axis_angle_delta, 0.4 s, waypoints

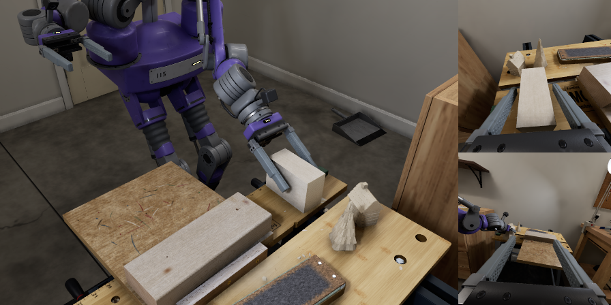R 278 -407 225, 100 6 -7, 6 -100 7, 80. L 700 -205 52, 86 -6 -51, -7 -100 0, 76. Camera 1082 -733 567, -61 54 -58, 67 74 -1

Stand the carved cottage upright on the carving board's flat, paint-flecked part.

right position: 0.0 0.0 0.0
left position: -2.8 1.0 5.0; rotation: -0.24 -0.95 -0.20 4.7
